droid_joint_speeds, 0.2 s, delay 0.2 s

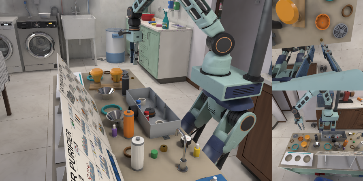R joints 18 37 -47 101 32 56 -86, 330 -392 948, 0 0 -100, 15 -99 0, 30. Torso joints 353. Base. Camera 754 910 1361, -29 -86 -41, -95 31 2

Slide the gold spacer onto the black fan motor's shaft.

[0.10, 0.30, 0.07, 0.00, 0.30, -0.20, -0.23, 0.78, 0.003, 0.000, 0.000, 0.00]
